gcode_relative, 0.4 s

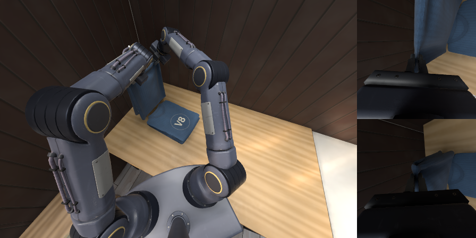R 758 -129 390, 56 32 -76, -57 -51 -64, 9. L 621 24 389, 54 30 -78, -59 -52 -61, 8. Base. Head -20 55. Camera 42 -25 790, 54 -20 -82, -34 -94 0

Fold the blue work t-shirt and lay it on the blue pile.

T1 G91 G1 X14.0 Y7.7 Z-4.2 A1.0 B-1.8 C-1.0 S8.4
T2 G91 G1 X15.9 Y9.1 Z-4.4 A1.3 B-1.7 C-0.6 S8.1
